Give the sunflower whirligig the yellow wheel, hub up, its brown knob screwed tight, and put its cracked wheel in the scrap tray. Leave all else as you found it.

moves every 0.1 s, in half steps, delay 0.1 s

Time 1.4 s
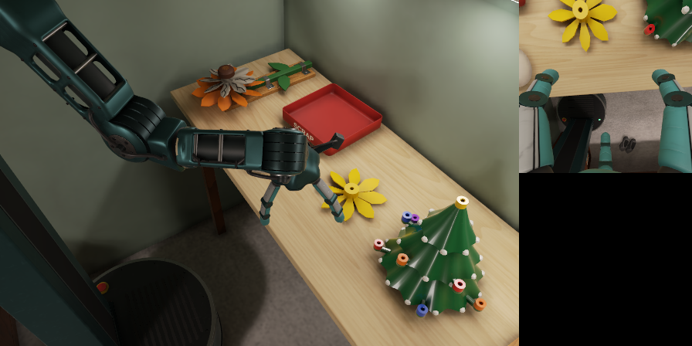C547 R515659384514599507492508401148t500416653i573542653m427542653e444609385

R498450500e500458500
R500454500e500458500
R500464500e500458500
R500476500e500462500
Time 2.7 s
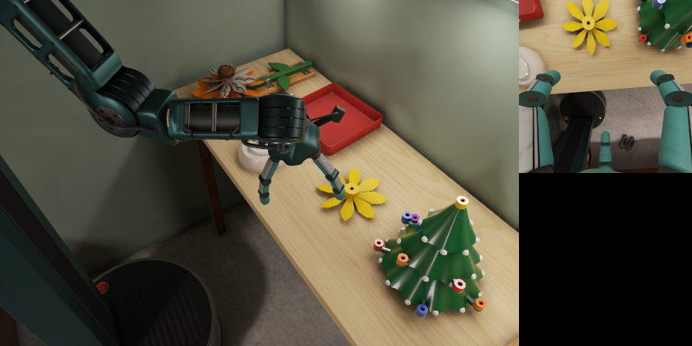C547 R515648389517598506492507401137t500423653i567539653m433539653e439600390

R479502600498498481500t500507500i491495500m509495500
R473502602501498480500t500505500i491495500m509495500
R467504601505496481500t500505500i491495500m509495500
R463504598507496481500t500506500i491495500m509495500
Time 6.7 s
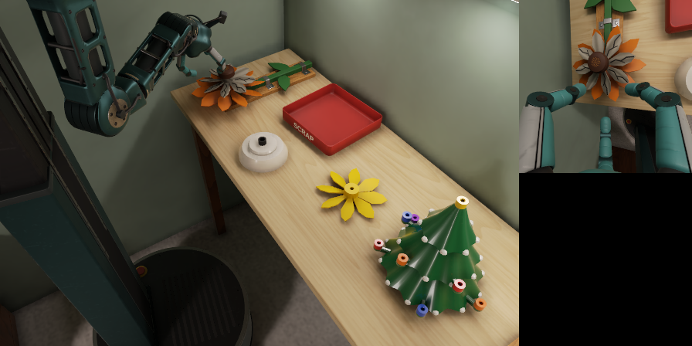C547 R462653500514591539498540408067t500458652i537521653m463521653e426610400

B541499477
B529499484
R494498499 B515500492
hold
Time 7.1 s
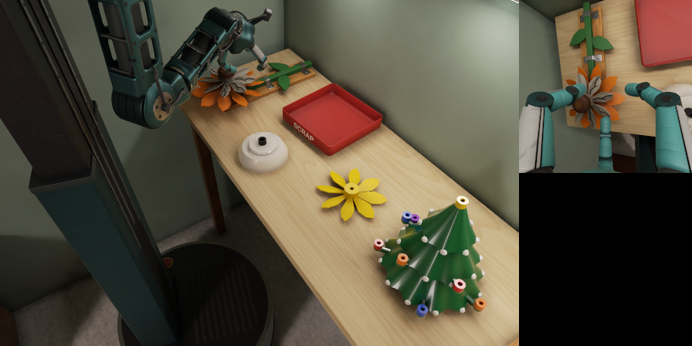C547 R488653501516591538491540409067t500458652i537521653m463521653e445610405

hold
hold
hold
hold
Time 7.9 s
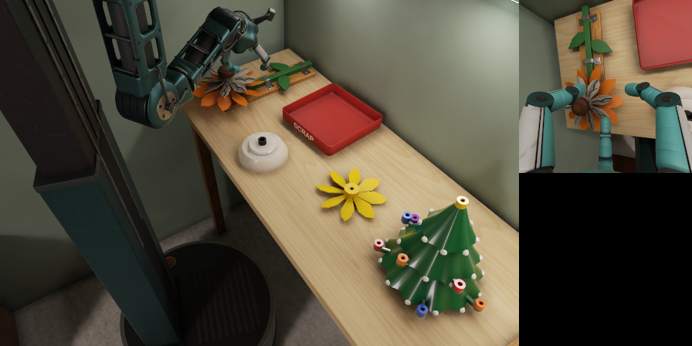C547 R488653501516591538491540409067t500458652i537521653m463521653e445610404

R487504509496498501500t500501500
R478508521489496503500
R467512533483492504500
R458516543476490506500
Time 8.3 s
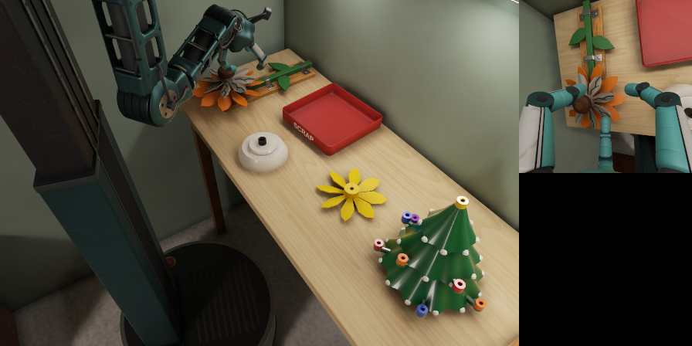C547 R484654504515593534493535407066t500459652i536521653m464521653e448611409

R454518546471488509500
R452518546469488509500
R452522544471488509500
R457528539473488510500
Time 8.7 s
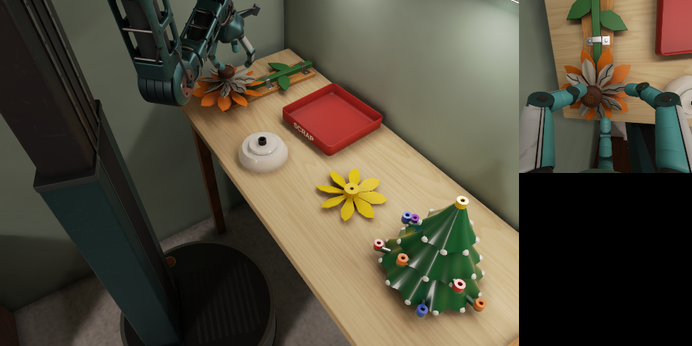C547 R475657512508598516499516401066t500459652i536521653m464521653e452611422

R473542526479490509500
R486552513488494507500
R495544505495496503500
R498530500t500503500i497499500m503499500
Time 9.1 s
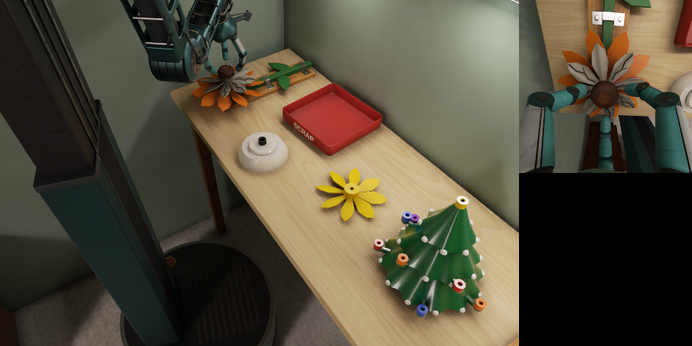C547 R468668518500600500505500400066t500459652i536521653m464521653e455608436

R500516498t500508500i493496500m507496500
R500504500500498500500t500512500i489494500m511494500
Rt500512500i489494500m511494500
R500500500t500510500i490494500m510494500
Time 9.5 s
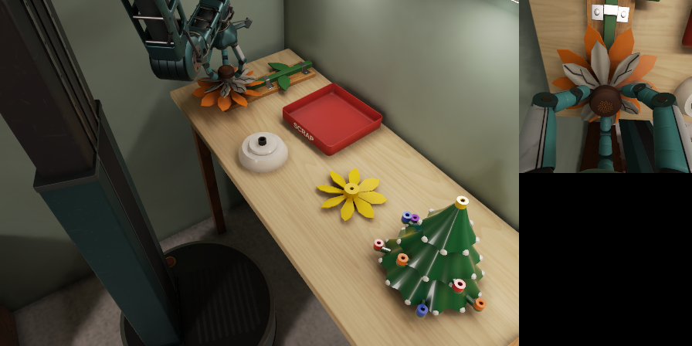C547 R468670518501600500507500400048t500468652i529516653m471516653e455608436

Rt500508497i488493495m512493495
Rt500520490i473484484m528484484
Rt500532481i460477470m540477470
hold
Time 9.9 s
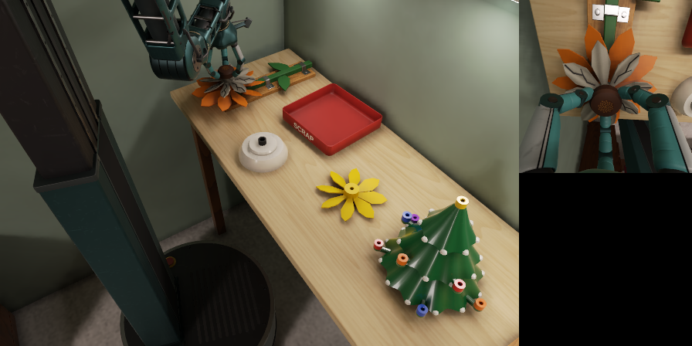C547 R468671518501600500507500400042t500471652i526515652m474515653e455608436

Rt500532482i462478472
Rm538478472
hold
R500496502
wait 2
R501496502502490500500t500530484i464479475m536479475
R503496503502478500500t500528485i465480476m535480476
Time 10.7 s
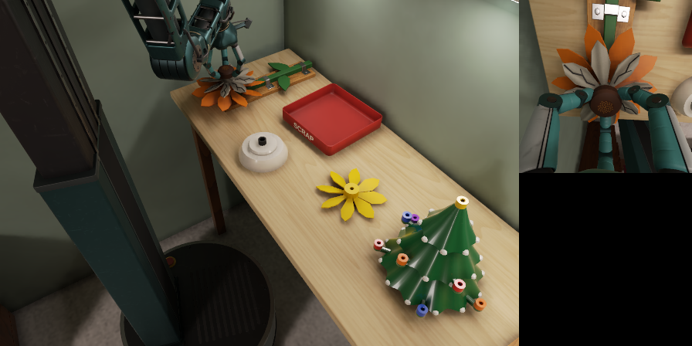C547 R468671518500600500508500400040t500472651i525514652m475514652e455608436

R503496503500466500500t500528486i466480478m534480478
R503496503500452500500t500527487i467481479m533481479
R503496503500430500500t500527487i468481480
R503496503500412500500
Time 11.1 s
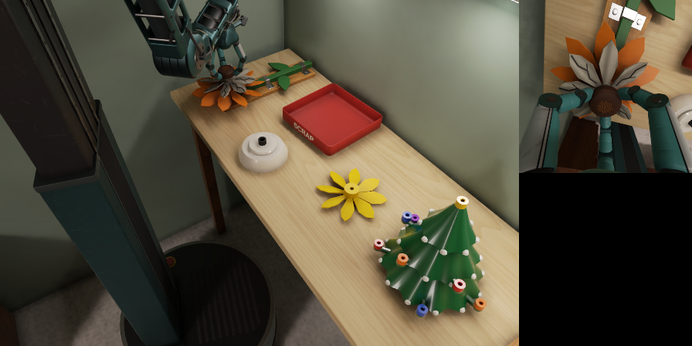C547 R468671518500600500537500407040t500471652i525514652m475514652e456608438

R501496502500404500500t500526487i469481480m532481480
R501496502502402500500m531481480
R501496502502402500500m531481480
R501496504500402500500i470481481
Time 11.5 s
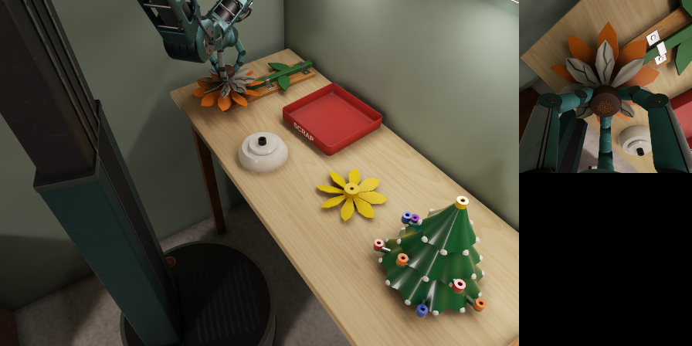C547 R468671518501600500592499461040t500471652i525514652m475514652e462603449

R501496504500404500500i470482481m531481481
R501496502500404502500t500520491i476485487m524485487
R501496502500402502500t500507498i491495497m509495497
R501496502498410500500t500499500i501500500m499500500
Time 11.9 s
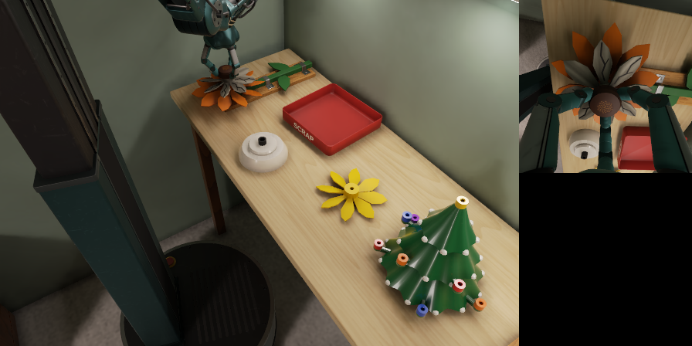C547 R468671518500600501595500532041t500470652i525514652m475514652e466594463

R500496502498446500500t500499500
R500498500500490500500t500499500i502501500m499501500
R500498498500544500500i502501500m499501500
R500500498500588500500t500498499i503502500m497501500
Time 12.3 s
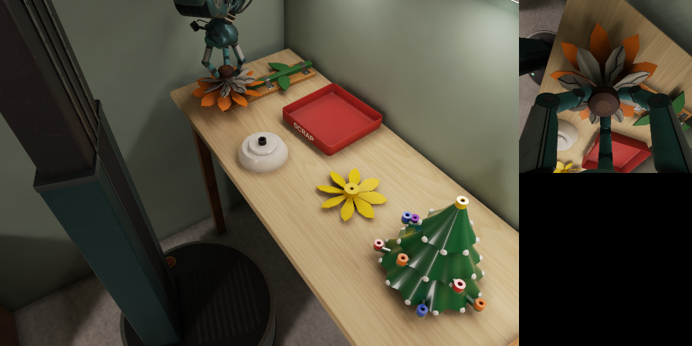C547 R468670518500600500588499547046t500467652i526515652m473516652e466591467

R500500498500606500500
R500500498500610500500t500499499
R500500498500610500500i502501500m499501500
R499500498502610500500t500500501
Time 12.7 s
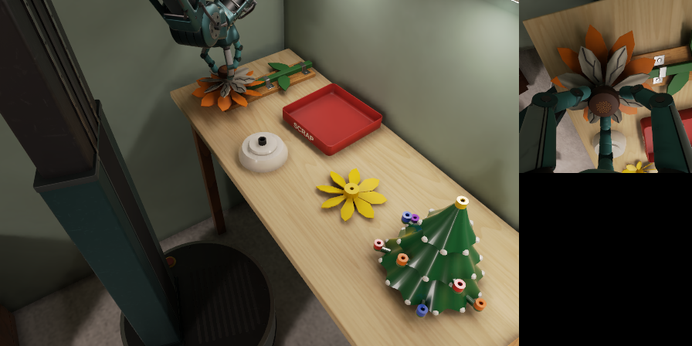C547 R469670518501600499592499460051t500465651i529517652m470517652e463602450

R499500498502608500500t500500501i502501500m499501500
R499502498500608500500i498499500m502499500
R500500500500604500500t500504500i496498500m504498500
R498500501502596500500
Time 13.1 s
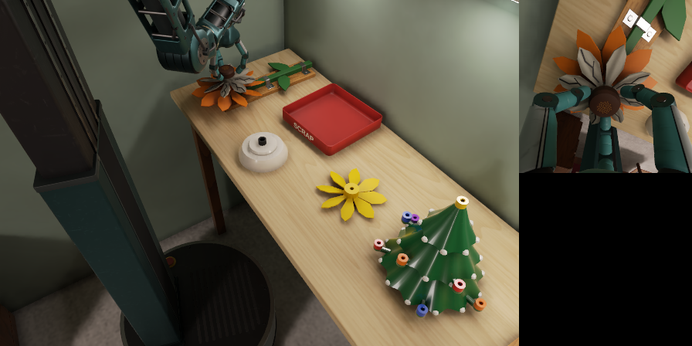C547 R469670518500600499535499406050t500466652i529516652m471517653e457607438

R498500501502566500500t500505500i497498500m500500499
Rt500506498i493496498m509495497
R500500500500474500500t500515494i480489491m521488490
R500500498498430500500t500524489i469482482m533481482
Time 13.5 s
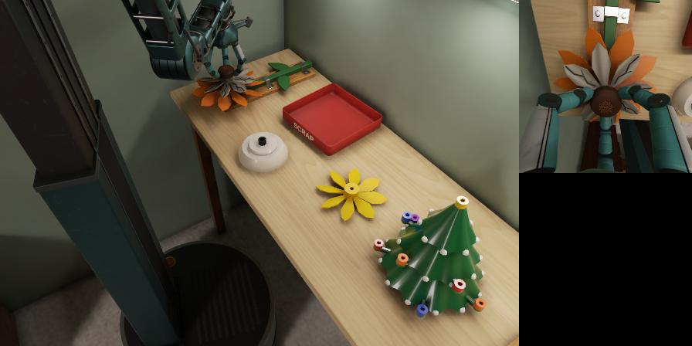C547 R468670518500600500509500400043t500470652i526515652m473516652e455608436

R500500498500406500500t500525488i469482481m533481481
R500498498500396500500
R502498499500390500500t500523489
R502498499500388500500
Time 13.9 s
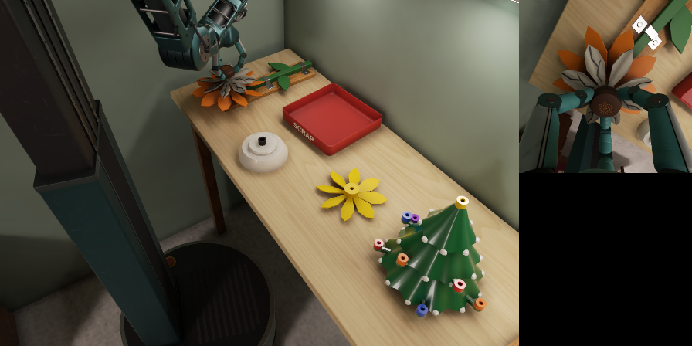C547 R468670518501600500571499430040t500472651i524514651m474515651e459606442

R502498499500388500500
R504498499498390501500
R504498501498390501500
R504498501498388500500
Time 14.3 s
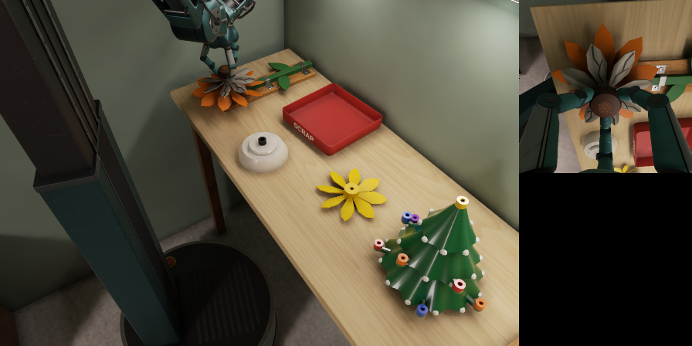C547 R468670518500600500599500516040t500472651i524514651m474515651e465596460

R504498501500408500500
R504498501500454500500
hold
R506498501500498500500
